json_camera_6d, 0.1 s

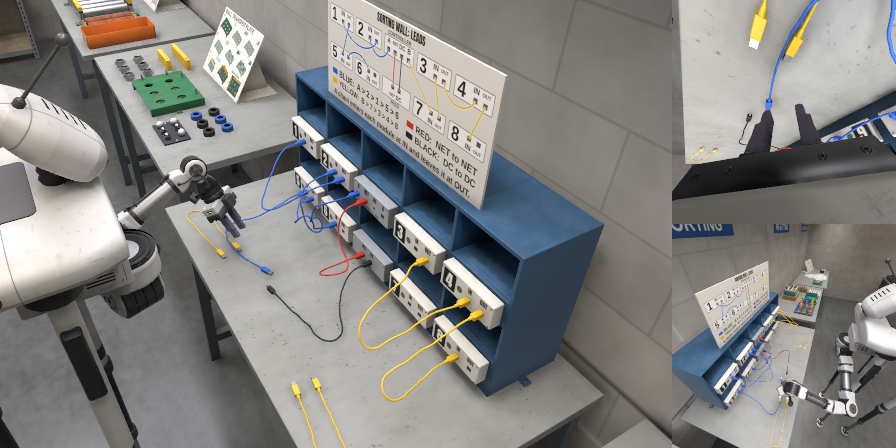R -288 15 1698, 48 76 45, 25 -60 76, 32. Base. Camera 1173, 0 -78 -62
{"arm": {"position": [-0.288, 0.015, 1.698], "rotation": [-0.843, 0.254, 0.474, 0.246, -0.602, 0.760], "gripper": 0.032}, "base": [0.000, 0.000, 0.000]}

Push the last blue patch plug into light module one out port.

{"arm": {"position": [-0.247, 0.058, 1.679], "rotation": [-0.799, 0.181, 0.573, 0.388, -0.573, 0.722], "gripper": 0.032}, "base": [0.000, 0.000, 0.000]}
